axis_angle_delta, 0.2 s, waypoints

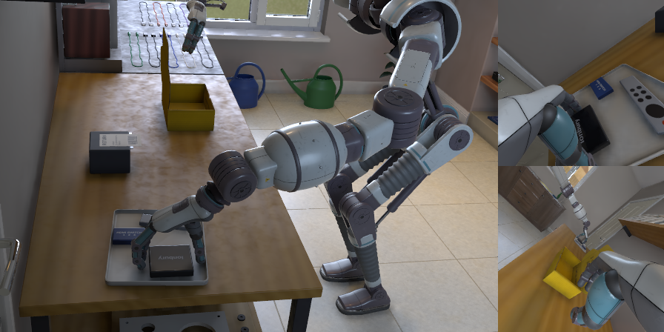R 692 -320 925, 31 22 -92, 12 95 27, 46, tips 21 25 153, 30 91 155, 6 91 155. L 873 716 783, 1 0 -100, -100 5 -1, 110, tips 22 8 153, 30 -123 155, 6 -124 154. Base. Camera 1028 1817 1633, -24 -85 -48, -97 22 9

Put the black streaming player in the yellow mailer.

right position: 0.1 0.1 0.0; gripper: 4.6; thumb: 0.0 0.0 0.0; index: 0.0 0.0 0.0; middle: 0.0 0.0 0.0
left position: 0.0 0.0 -0.4; rotation: -0.18 0.97 -0.14 0.7; gripper: 9.9; thumb: 0.0 -0.7 0.0; index: 0.0 0.7 0.0; middle: 0.0 0.8 0.1
